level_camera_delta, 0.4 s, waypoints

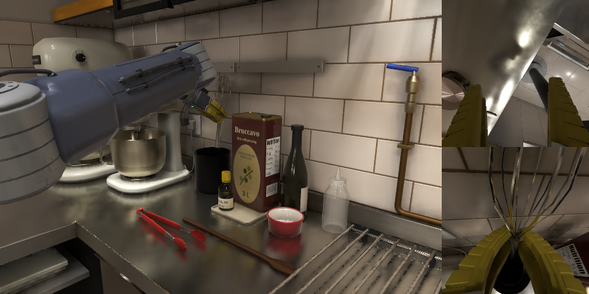R -1 183 1205, 67 58 47, 58 0 -82, 11. L -673 169 795, 0 100 0, 98 0 -20, 110. Camera 453, 0 24 97, 100 1 0

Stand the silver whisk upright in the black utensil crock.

R499576503500500500490 L500500500
